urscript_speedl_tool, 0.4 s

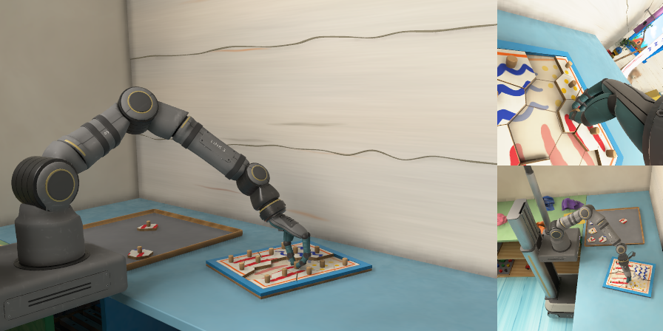R 98 437 1287, 1 100 1, 83 0 -56, 5, tips 13 30 105, 18 48 105, 3 48 106. Base. Camera 1228, -1 16 99, 100 3 0

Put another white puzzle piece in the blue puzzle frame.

speedl(in_tool([0.000, 0.000, 0.000, 0.00, 0.00, 0.00]), a=5)
rq_move(178)
set_thumb([-0.002, -0.031, -0.001])
set_index([-0.001, 0.019, 0.001])
set_middle([0.000, 0.021, -0.002])
set_base([0.000, 0.000, 0.000])
